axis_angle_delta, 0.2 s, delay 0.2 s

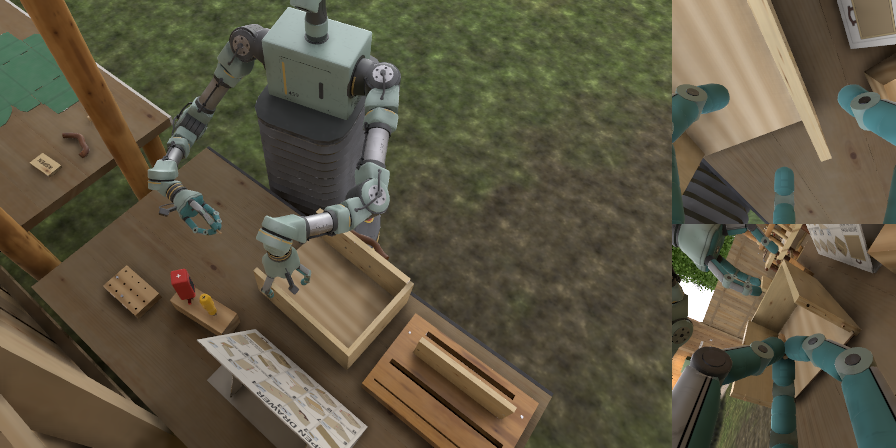R 552 -90 938, 31 95 -8, -3 -8 -100, 1, tips 0 -8 145, 8 5 146, -8 4 146. L 625 176 964, 2 0 -100, 98 -21 2, 90, tips 0 53 146, 46 -26 147, -46 -26 147. Base. Camera 1071 500 2141, -48 -19 -86, -40 91 2

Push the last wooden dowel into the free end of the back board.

right position: 3.2 9.2 -4.5; rotation: -0.77 0.01 -0.64 0.3; gripper: 0.0; thumb: 0.0 0.6 -0.3; index: -1.0 -0.4 -0.6; middle: 1.0 -0.6 -0.6
left position: 1.2 -0.2 0.4; rotation: 0.01 -0.05 1.00 29.0; gripper: 9.0; thumb: 0.0 0.1 0.1; index: 0.0 0.0 0.0; middle: 0.0 0.0 0.0
base: 0.0 0.0 0.0
